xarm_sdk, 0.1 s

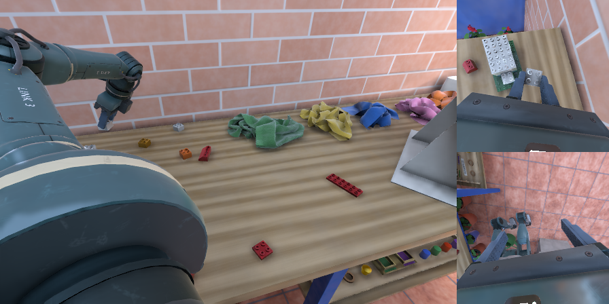R 330 -301 278, 0 0 -100, 0 -100 0, 110. L 144 812 127, -40 41 -82, 71 71 1, 30. Base. Head 54 34. Camera 81 71 446, 49 67 -57, 81 -59 0
right.set_servo_cartesian([329.8, -301.2, 277.7, -180.0, 0.0, -0.1])
right.set_gripper_position(850)
left.set_servo_cartesian([144.3, 812.0, 127.0, 179.3, -35.2, 135.3])
left.set_gripper_position(233)
base.move(0.0, 0.0, 0.0)
head.move(53.9, 34.4)

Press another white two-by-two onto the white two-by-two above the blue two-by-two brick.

right.set_servo_cartesian([329.8, -301.2, 277.8, -180.0, 0.0, -0.1])
left.set_servo_cartesian([129.5, 793.3, 124.0, 179.3, -35.2, 145.3])
left.set_gripper_position(0)
